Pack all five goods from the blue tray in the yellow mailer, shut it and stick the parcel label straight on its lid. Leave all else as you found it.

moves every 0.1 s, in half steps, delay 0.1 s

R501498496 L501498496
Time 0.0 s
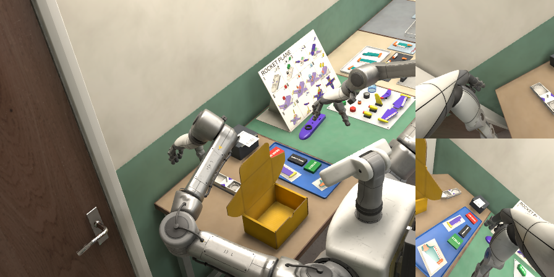C538 R570799634500600500417500556104t509490633i525612635m507613635r489613631e658722573 L444782578500600500583500444104t509510633i525388635m507387635r489387631e441764484

L484498473505500498500
L460496438511500493500
L442496410514500490500
L438496404515500488500
L439496407515500488500
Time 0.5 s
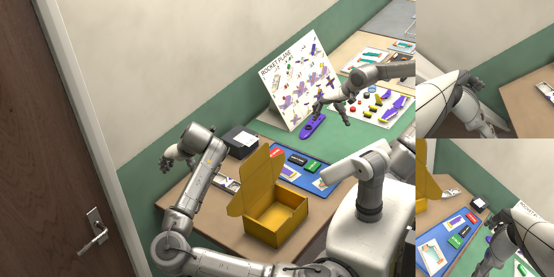C538 R570798634500600500417500556104t509490633i525612635m507613635r489613631e658722573 L434782563506599509583500444104t509510633i525388635m507387635r489387631e433771465

L440496409515502488500e475528394
L441496408515502488500e482524388
L441496408515500488500
L439496407514500490500
L439496407516500491500
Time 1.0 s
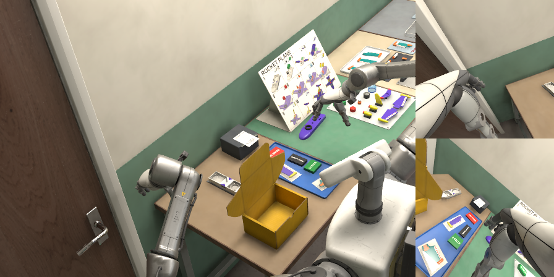C538 R570799634500600500417500556104t509490633i525612635m507613635r489613631e658722573 L418781539516596523582500443104t509510633i525388635m507387635r489387631e429778436

R501498498 L441498408517500489500
L441496408515500488500
L438496409514500490500
L440498409514500490500
L440498409515500488500
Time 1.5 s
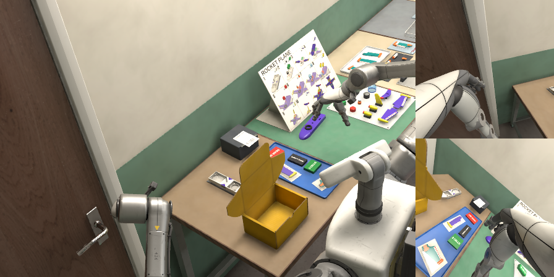C538 R570799634500600500417500556104t509490633i525612635m507613635r489613631e658722573 L402780516525590536582500443104t509510633i525388635m507387635r489387631e433784410

L441498408515500488500
L441498408516500491500
L440498409516500491500
L440498409514500490500
L442498410515500488500
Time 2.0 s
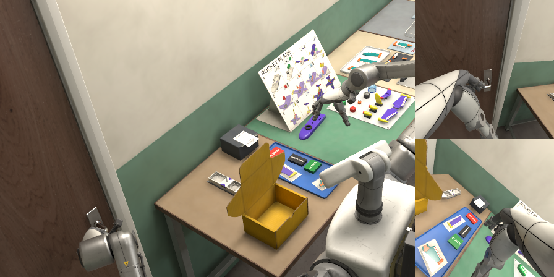C538 R570798634500600500417500556104t509490633i525612635m507613635r489613631e658722573 L387779492534580549582500443104t509510633i525388635m507387635r489387631e439786395

L442498410515500488500
L442498410514500490500
L442498412514500490500
L442500410514500490500
L459500435511500493500
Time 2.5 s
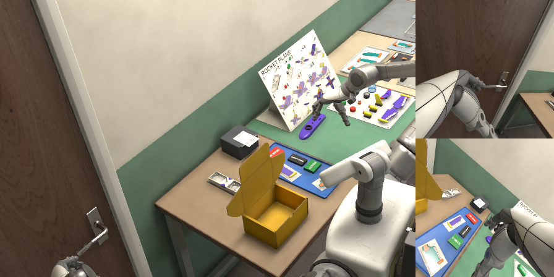C538 R570798634500600500417500556104t509490633i525612635m507613635r489613631e658722573 L371779468542568560582500442104t509510633i525388635m507387635r489387631e441787392

L485498471
L499496496
hold
hold
hold
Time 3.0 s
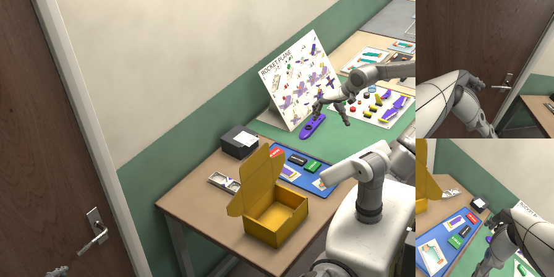C538 R570798634500600500417500556104t509490633i525612635m507613635r489613631e658722573 L368779465543567561582500442104t509510633i525388635m507387635r489387631e441786392

hold
L503496499
hold
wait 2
B499497500
B496491499
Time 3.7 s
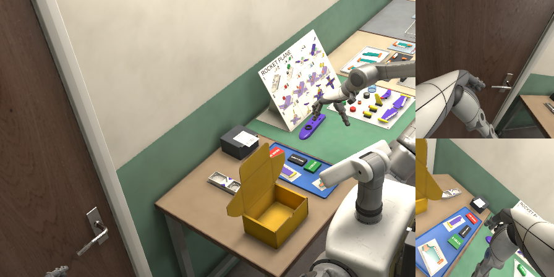C538 R570798634500600500417500556104t509490633i525612635m507613635r489613631e658722573 L368778465543567561582500442104t509510633i525388635m507387635r489387631e441786392

B491482498
B487473497
B483464497
B480456496
B477450496
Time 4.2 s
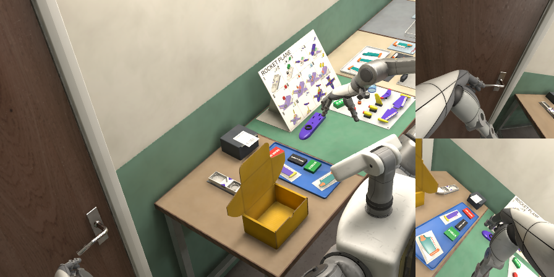C538 R584798642500600500418500557104t509490633i525612635m507613635r489613631e674722581 L381778474543567561581500442104t509510633i525388635m507387635r489387631e455786403

B475445495
B473442494
B471439494
B471437494
B471437494
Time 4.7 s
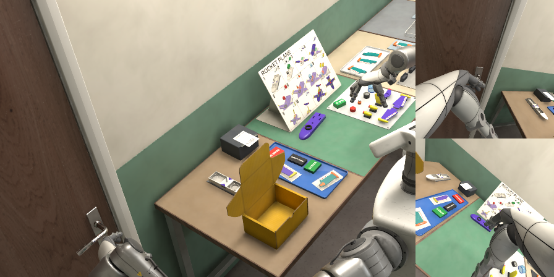C538 R617798659500600500419500558104t509490633i525612635m507613635r489613631e706722597 L410779495545567560580500440104t509510633i525388635m507387635r489387631e484786423

B472439494
B473442495
B475447495
B477453496
B481459496
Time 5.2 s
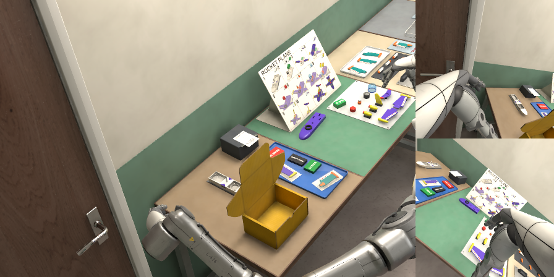C538 R650799676500600499420500560104t509490633i525612635m507613635r489613631e737722612 L441778517546567559579500438104t509510633i525388635m507387635r489387631e511786442

B485466497
B488475497
B492484499
B497493499
hold
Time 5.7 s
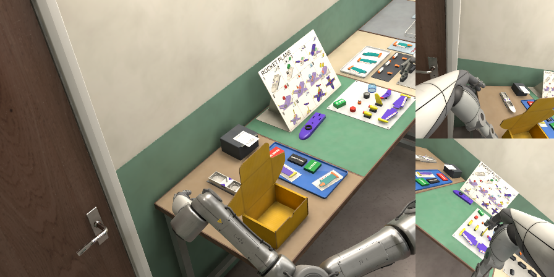C538 R666799684500600499420500561104t509490633i525612635m507613635r489613631e749722617 L455778526546567558578500438104t509510633i525388635m507387635r489387631e522786450

hold
hold
hold
hold
hold
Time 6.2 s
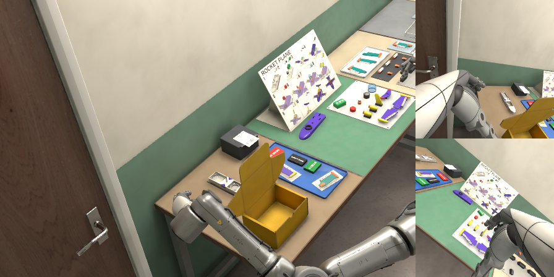C538 R665798683500600500420500561104t509490633i525612635m507613635r489613631e749722617 L454778526546567558578500438104t509510633i525388635m507387635r489387631e522786449

hold
hold
R494498500501498503500
R473494505502496511500
R440490513504490520500e496520541
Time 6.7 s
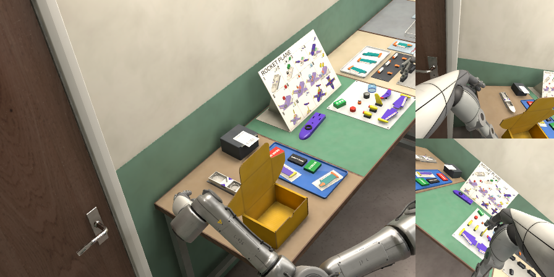C538 R664798683499600500420499560104t509490633i525612635m507613635r489613631e750723619 L454778526546567558578500438104t509510633i525388635m507387635r489387631e522786449

R406482520506486532500e489532562
R379474526509486541500e485546580
R361464528511488548500e479558592
R350454529511492553500e469568601
R348448528509498554500e457576606
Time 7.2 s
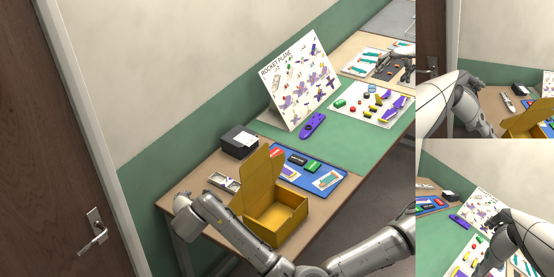C538 R632791690465594505419468550104t509490633i525612635m507613635r489613631e744736640 L454778526546567558578500438104t509510633i525388635m507387635r489387631e522786449

R354448530507504553500e445580604
R363454529503508547500
R374466526500512538500
R389478521496516528500
R405488512495518521500
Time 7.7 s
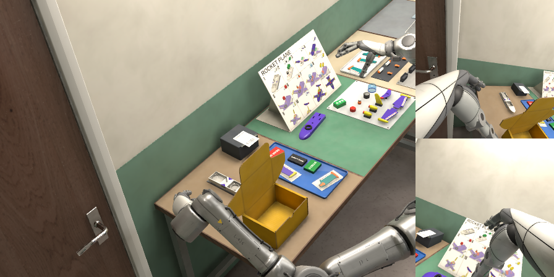C538 R595780698432573509441439553104t509490633i525612635m507613635r489613631e727756663 L454778526546567558578500438104t509510633i525388635m507387635r489387631e522786449

R425498508495516515500
R444504502495512509500
R464504500497508503500
R484502499
hold
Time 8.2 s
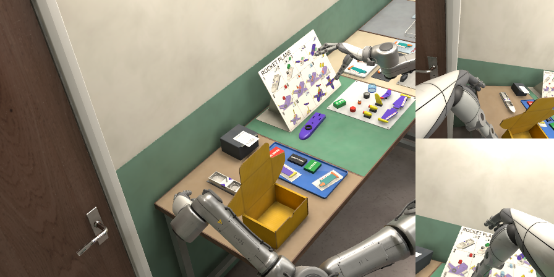C538 R578780700427568513452437561104t509490633i525612635m507613635r489613631e715763671 L454778526546567558578500438104t509510633i525388635m507387635r489387631e522786449

R503498499499500502500
hold
hold
R501498498
R494500500500502500500
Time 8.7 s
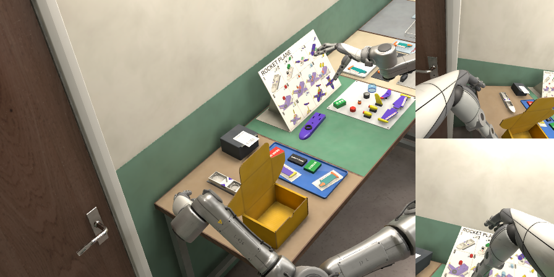C538 R578780700427567513453437562104t509490633i525612635m507613635r489613631e715764672 L454778526546567558578500438104t509510633i525388635m507387635r489387631e522786449

R479504499497504501500
R459512496494508500500e450532523
R442524490491510497500e427542528
R428536481488510492500e410548528
R416546467486510487500e392554526
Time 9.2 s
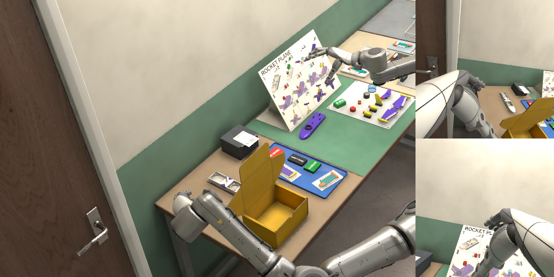C538 R565785698430570513456443569104t509490633i525612635m507613635r489613631e701772677 L454778526546567558578500438104t509510633i525388635m507387635r489387631e522786449

R410558448484510480500e376554521
R410570424483506471500e363552512
R414576400483500462500e358550500
R424576383485494457500e356542488
R441572372489488454500e364534478
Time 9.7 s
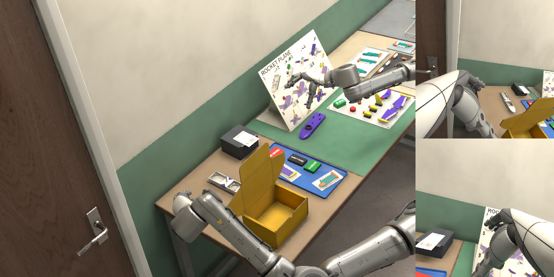C538 R543805676453588502445469577104t509490633i525612635m506613635r489613631e667785678 L454779526546567558578500438104t509510633i525388635m507387635r489387631e522786449

R459562369492484455500e379532471
R472550378495482458500e393522467
R485538397495482465500e414520468
R495526422497486473500e435512473
R500514451500490483500e460506482
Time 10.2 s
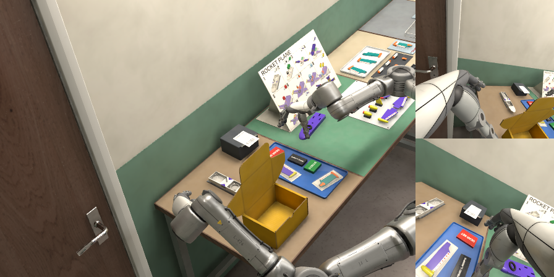C538 R537819646487599493427495568104t509490633i525612635m506613635r489613631e642790671 L454779526546567558578500438104t509510633i525388635m507387635r489387631e522786449

R503506478
hold
hold
hold
hold
hold
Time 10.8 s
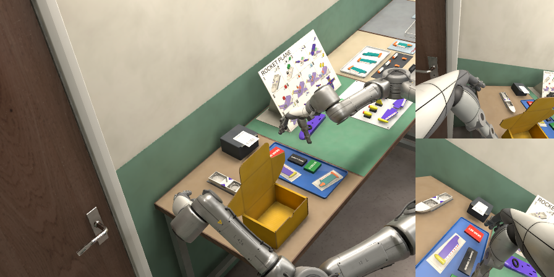C538 R537820643490599494426497567104t509490633i525612635m506613635r489613631e640791670 L454779526546567558578500438104t509510633i525388635m507387635r489387631e522786449

hold
R506496502
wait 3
Ri500501500
Rt499495498i500507497m500503498r500501500
Rt498485493i500518490m500513493r500508496
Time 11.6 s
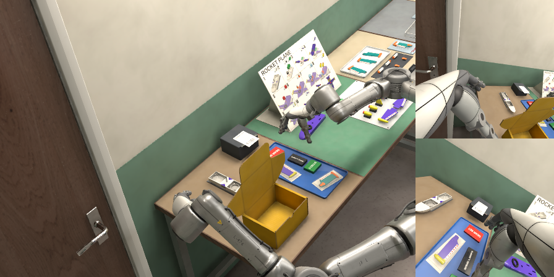C538 R537819644490599494426497567104t509489633i525613635m506613635r489613631e640791670 L454779526546567558578500438104t509510633i525388635m507387635r489387631e522786449

Rt497476487i500525484m500521486r500514491
Rt498476484i500524482m500521484r500522484
Ri500515483m500518484r500521483
Rr500513488
Rt500498497i500504495m500506494r500508492
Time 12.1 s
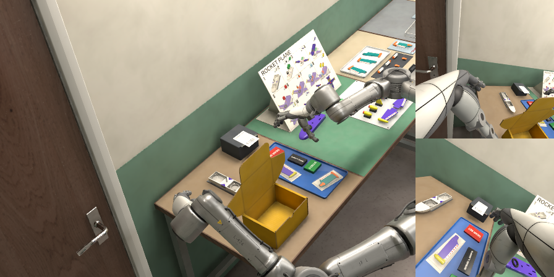C538 R537819644490599494426497567104t506462616i525641613m507641614r489639612e640791670 L454779526546567558578500438104t509510633i525388635m507387635r489387631e522786449

Rr500504496
R503498499500496500500t500501500i500498502m500497503r500497503
R504502499500480500500t500505503i500494506m500493507r500492508
R506506502500468500500t501507507i500491509m500490510r500489510
R505510504500464500500t501510509i500489510m500489510r500489510
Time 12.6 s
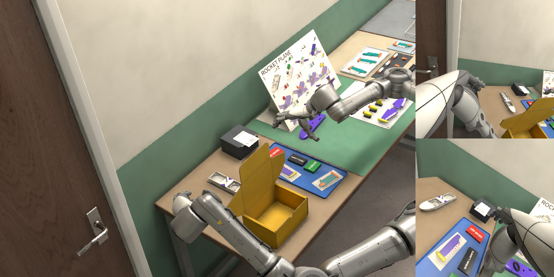C538 R538820643492599493418497557104t506465618i525637617m507636619r489635617e643791671 L454779526546567558578500438104t509510633i525388635m507387635r489387631e522786449

R504510501500462500500t501512508i500489509m500489509r500489509
R504508501500462500500t501512505i500488508m500489508r500488508
R504506499499462502500t501510504i500489508m500489508r500488507
R506508500497464501500t501506502i500489507m500488507r500489506
R506508502498464499500t500503501i500489507m500488506r500489504
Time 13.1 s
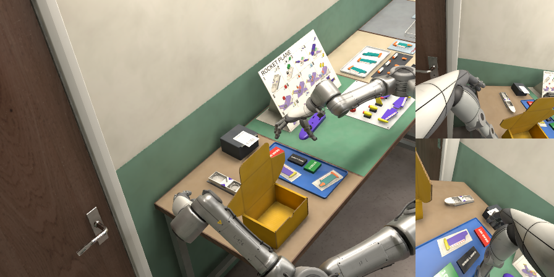C538 R538823643495599490403498525104t508482629i525620631m507619632r489617629e648791673 L454778526546567558578500438104t509510633i525388635m507387635r489387631e522786449

R504508501500462500500t500503501i500488505m500488503r500489502
R504508499499462502500t501506504i500488503m500489501r500490501
R506508500499464502500t501509505i500489501m500489500r500490500
R506508502500464500500t501511503i500491500m500489500r500490500
R504508501500462500500t502512502i500491500m500489500r500489500
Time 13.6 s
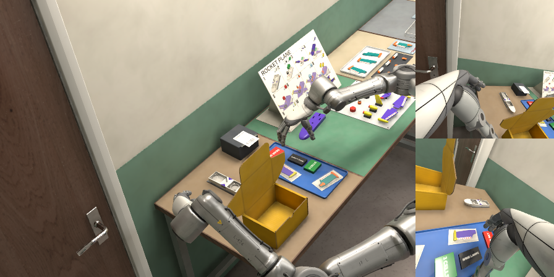C538 R539826644499599489401498490095t509490633i525602636m507601635r489600631e650790674 L454778526546567558578500438104t509510633i525388635m507387635r489387631e522786449

R503508499500462500500t502511501i500490500m500489500r500489500
R504508499500464500500i500489500m500489500r500489500
R506508502500464500500t501505499i500489500m500494500r500495500
R504508501500462500500t501506500i500496500m500495500r500495500
R504510499500462500500t501509500i500496500m500496500
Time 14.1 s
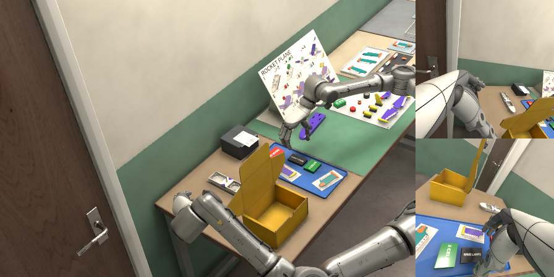C538 R540829644503599489410498456067t511504634i525587636m506588635r489588631e646791673 L454778526546567558578500438104t509510633i525388635m507387635r489387631e522786449

R504510499500462500500t502510500i500497500
R504508499500462500500t502510500
R504508501500464500500t500505500i500496500m500498500
R504518501500468500500t500499500i500499500m500500499
R504550501500478500500t500501500m500501500e477522486
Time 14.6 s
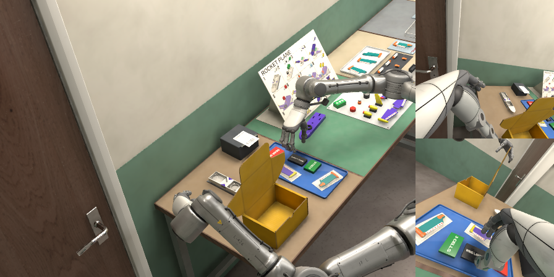C538 R540832644506599490430497429053t513514634i525583636m506583635r489585631e640793669 L454779526546567558578500438104t509510633i525388635m507387635r489387631e522786449

R504568499501490498500t500502500i500502500e485528488
R504546499t501504500i500501500m500500501
hold
hold
hold
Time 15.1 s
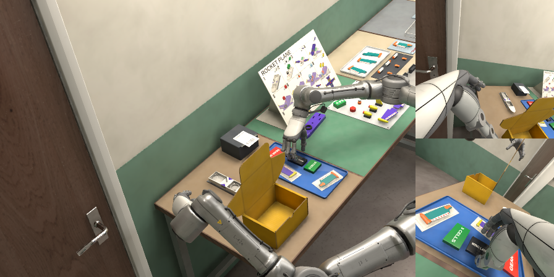C538 R540842643507599491433498426051t513517634i525584636m506584636r489585631e639796668 L454778526546567558578500438104t509510633i525388635m507387635r489387631e522786449

R500522500
R500546500
R500544500
R502526501
hold
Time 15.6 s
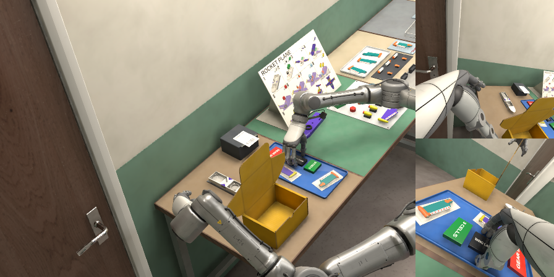C538 R540849643507599491433498426051t513517634i525584636m507583635r489585631e638801667 L454778526546567558578500438104t509510633i525388635m507387635r489387631e522786449

R504506499m500501500
R504506501500498500500
hold
hold
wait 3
R503500499
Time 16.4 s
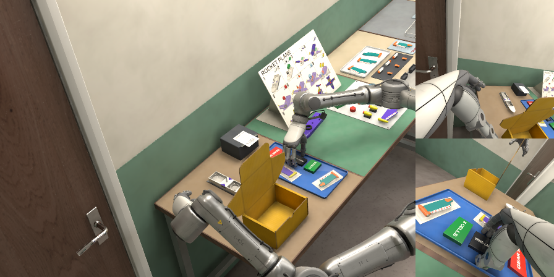C538 R540849644507599491434498425050t513518634i525584636m507584635r489585631e638801667 L454778526546567558578500438104t509510633i525388635m507387635r489387631e522786449

R503496499t500499500
hold
hold
hold
hold
Rt500502500i500498500m500498500r500498500
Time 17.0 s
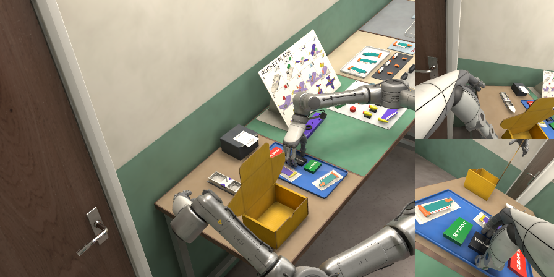C538 R540849643507599491434498425051t513517634i525584636m507584635r489585631e638801667 L454778526546567558578500438104t509510633i525388635m507387635r489387631e522786449

Rt501505500i500495500m500495500r500495500
Ri500495500
Rt501505500i500494500m500495500r500495500
Rt501504500i500494500m500495500r500495500
Rt501504500i500494500m500495500r500495500
